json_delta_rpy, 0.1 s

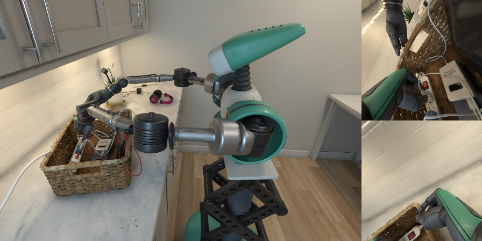R 735 -141 1075, 27 84 -47, 88 -41 -23, 0, tips 15 38 124, 16 57 125, 6 44 74, -10 40 66, -21 39 60. L 692 5 997, 34 12 -93, -40 92 -3, 2, tips 14 -35 124, 16 -58 126, 7 -45 63, -10 -43 56, -22 -42 51. Base. Camera 214 735 1494, 6 -88 -47, -100 -7 1

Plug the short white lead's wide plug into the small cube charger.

{"left": {"position": {"x": 1.1, "y": -0.2, "z": -1.3}, "grip": 0.00}}
